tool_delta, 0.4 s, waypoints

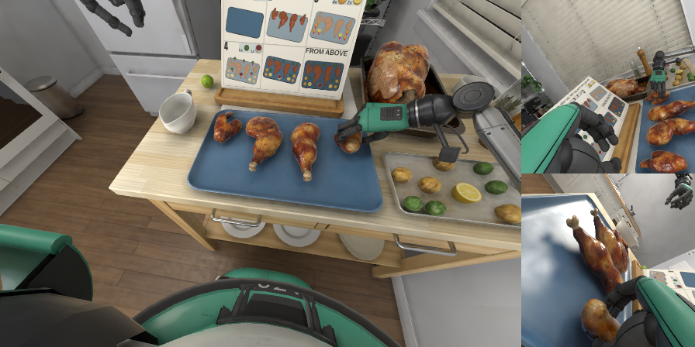R 246 372 361, -15 93 34, -97 -21 13, 34, tips 15 23 124, 23 75 126, 6 71 125, -10 41 59, -22 40 54. L -265 132 458, 43 90 -7, -87 39 -31, 14, tips 15 -32 124, 24 -62 125, 6 -61 125, -10 -40 66, -22 -39 60. Base. Head 9 50. Camera 411, -1 83 56, 100 1 0

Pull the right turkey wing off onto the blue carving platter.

R499499499495503485485t500501500i500499500m500499500r500500500l500500500 L500500500500500500501t500501500i500500500m500500500r500500500l500500500 B500500500
